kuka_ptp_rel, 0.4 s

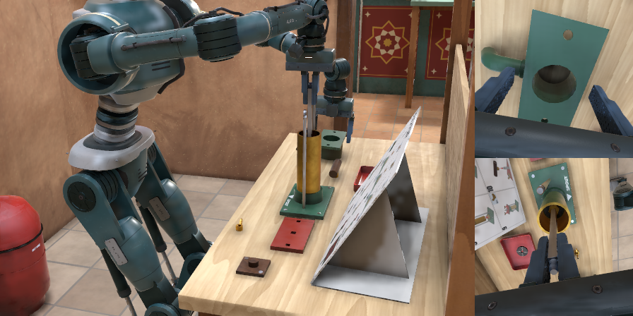R joints 100 11 -92 78 100 -93 -23, 491 -3 277, 0 -1 -100, -100 1 0, 10. L joints 74 52 -92 81 83 -77 -60, 498 331 65, -5 1 -100, 100 -1 -5, 94. Torso joints 420. Base. Camera 743 -1390 681, -28 89 -37, 96 29 -3

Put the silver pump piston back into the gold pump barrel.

R: PTP_REL {A1 -0.13, A2 0.16, A3 -0.03, A4 0.23, A5 -0.04, A6 0.12, A7 0.09}
R: GRIP(31.8)
L: PTP_REL {A1 -0.04, A2 -0.10, A3 -0.01, A4 -0.16, A5 0.02, A6 0.02, A7 -0.08}
L: GRIP(63.4)
